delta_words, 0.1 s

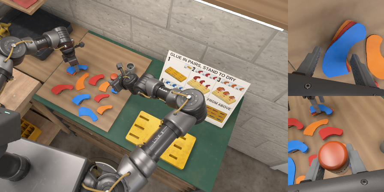R -155 957 573, -56 64 52, 67 0 74, 39. L -409 1071 733, -1 100 0, 46 0 -89, 59. Base. Camera 1116, 1 90 44, 100 -1 0

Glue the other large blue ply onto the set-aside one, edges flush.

R up 1 close 10 L down 4 near 1 tipaway 0 B500500500
